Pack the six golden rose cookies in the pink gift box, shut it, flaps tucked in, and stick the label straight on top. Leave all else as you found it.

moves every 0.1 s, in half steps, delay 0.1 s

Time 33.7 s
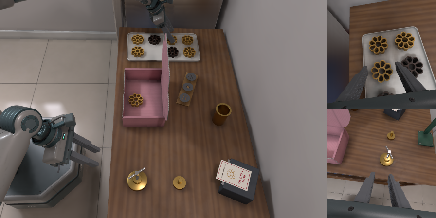C558 R463694322550587502505500400036e396659246 L528730505550587503506500400075e413674529

L497530503
hold
L498506501500500500497
L498500501
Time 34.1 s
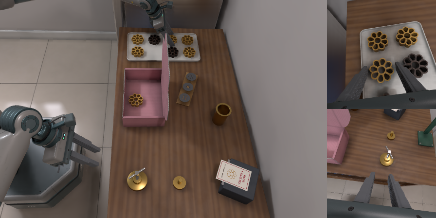C558 R463694322550587502505500400036e396659246 L528736505550587502506500400075e413677529

hold
L498498499500500500497
hold
L498498499500500500497
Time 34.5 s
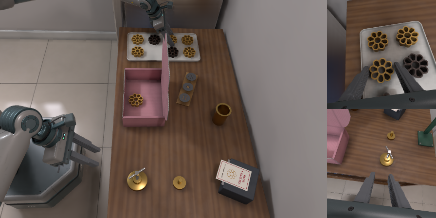C558 R463694322550587502505500400036e396659246 L528736505550587502506500400069e413677529

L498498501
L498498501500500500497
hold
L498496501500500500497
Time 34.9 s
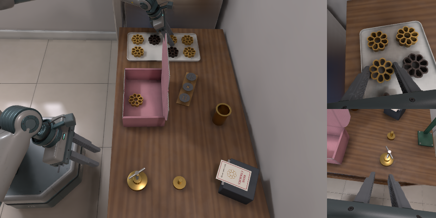C558 R463694322550587502505500400036e396659246 L528736505550587502506500400063e413677529

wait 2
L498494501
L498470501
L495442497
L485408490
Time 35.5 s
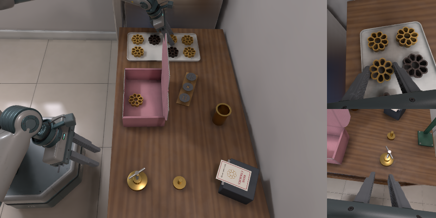C558 R463694322550587502505500400036e396659246 L528734505550587503506500400062e413677529

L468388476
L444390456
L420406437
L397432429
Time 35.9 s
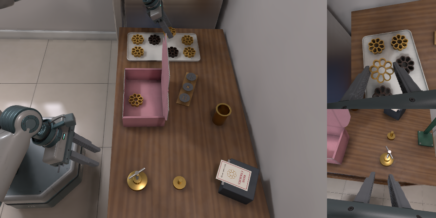C558 R463694322550587502505500400036e396659246 L523719501550587503506500400063e412671531

L383456425500500500500
L384474414e472494527
L396486398e492494508
L424494380
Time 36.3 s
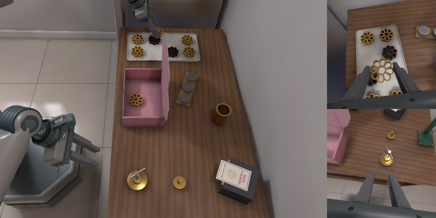C558 R463694322550587502505500400036e396659246 L507711489551586503506500400062e406668537

L451498364
L479502354
L495502350
L503502349
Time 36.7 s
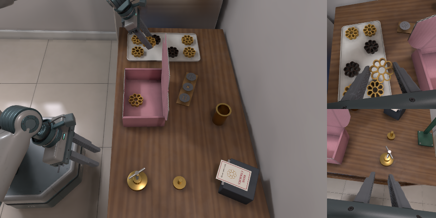C558 R463694322550587502505500400036e396659246 L499711469550586503506500400062e411668533

L505500349
L508500350
L508500350
L508500350e568496381
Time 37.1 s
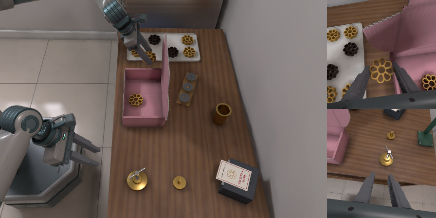C558 R463694322550587502505500400036e396659246 L501711445550587503506500400062e423669518

L509502350e561498379
L512506353
L516510358
L521520382
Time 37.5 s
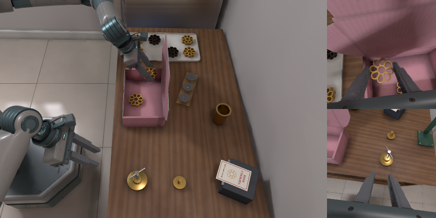C558 R463694322550587502505500400036e396659246 L502712425550587503506500400062e433669499

L524526408
L518522447
L511512474
hold
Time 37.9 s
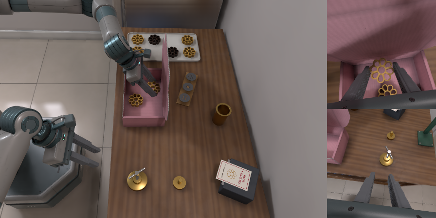C558 R463694322550587503505500400036e397659246 L506716408550587503506500400062e438671484

hold
L498498501
hold
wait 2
L497498503
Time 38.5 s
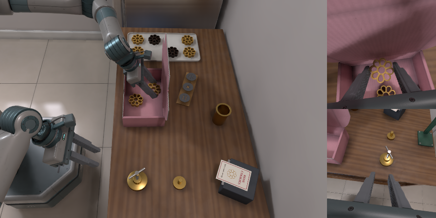C558 R463694322550587503505500400036e396659246 L507716407550587503506500400062e439671482

L497498505
hold
hold
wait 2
L494532502
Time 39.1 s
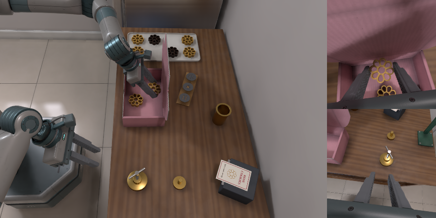C558 R463694322550587503505500400036e396659246 L507716408550587503506500400062e438671483

L494566502
L494596502
L496598501
L497580503
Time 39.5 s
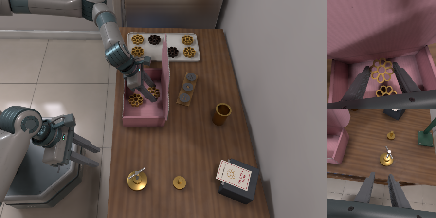C558 R463694322550587503505500400036e396659246 L506726408550587503506500400062e438675483

L496556501
L497532503
L498516501
L498508501
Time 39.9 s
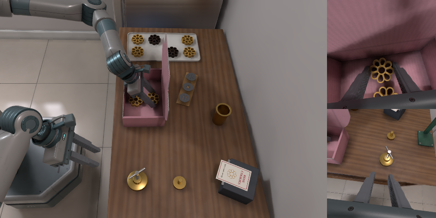C558 R463694322550587503505500400036e396659246 L506735408550587503506500400062e436682483

L498504501500500500508
hold
L497494503
L497470503
